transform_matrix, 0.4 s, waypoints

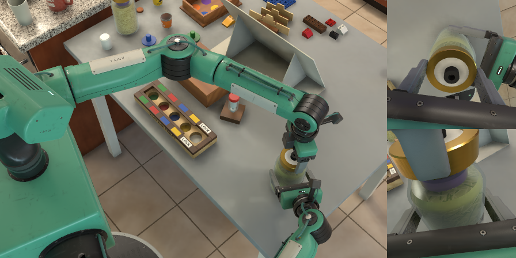R 679 -84 927, 26 92 -31, 96 -27 0, 91. L 679 -87 1019, 0 1 -100, -27 -96 -1, 74. Base. Camera 179 -531 2085, 22 51 -83, 90 -43 -2
right matrix: 0.086 0.963 0.257 0.679 0.294 -0.271 0.917 -0.084 0.952 -0.003 -0.306 0.927; gripper: 0.091
left matrix: 0.962 -0.274 -0.001 0.679 -0.274 -0.962 0.006 -0.087 -0.003 -0.005 -1.000 1.019; gripper: 0.074
base: 0.000 0.000 0.000

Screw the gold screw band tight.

right matrix: 0.079 0.967 0.241 0.678 0.296 -0.253 0.921 -0.085 0.952 -0.002 -0.307 0.927; gripper: 0.080
left matrix: 0.942 -0.335 -0.002 0.678 -0.335 -0.942 0.006 -0.087 -0.004 -0.006 -1.000 1.020; gripper: 0.068
base: -0.001 0.000 0.000
